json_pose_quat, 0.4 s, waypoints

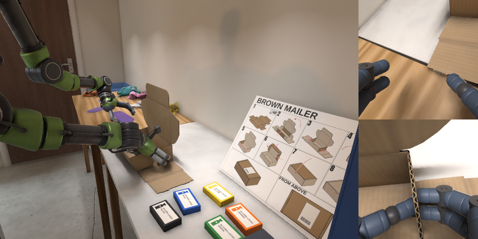R 504 -106 803, 72 -3 -69, -3 -100 0, 0, tips 0 -8 127, 12 6 129, -12 6 130. L 511 315 854, 56 -60 -58, -83 -38 -41, 72, tips 0 45 145, 12 -44 146, -12 -44 147. Base. Camera 139 -773 1222, 51 80 -32, 84 -54 -1
{"right": {"position": [0.504, -0.106, 0.803], "rotation": [0.008, 0.920, -0.015, 0.391], "gripper": 0.000, "thumb": [0.000, -0.008, 0.127], "index": [0.012, 0.006, 0.129], "middle": [-0.012, 0.006, 0.130]}, "left": {"position": [0.511, 0.315, 0.854], "rotation": [0.068, 0.695, -0.553, 0.454], "gripper": 0.072, "thumb": [0.000, 0.045, 0.145], "index": [0.012, -0.044, 0.146], "middle": [-0.012, -0.044, 0.147]}, "base": [0.000, 0.000, 0.000]}

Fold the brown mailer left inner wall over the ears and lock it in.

{"right": {"position": [0.503, -0.108, 0.799], "rotation": [-0.027, 0.919, -0.030, 0.392], "thumb": [0.000, 0.006, 0.119], "index": [0.012, -0.007, 0.122], "middle": [-0.012, -0.007, 0.123]}, "left": {"position": [0.511, 0.316, 0.833], "gripper": 0.071, "index": [0.012, -0.044, 0.147]}}
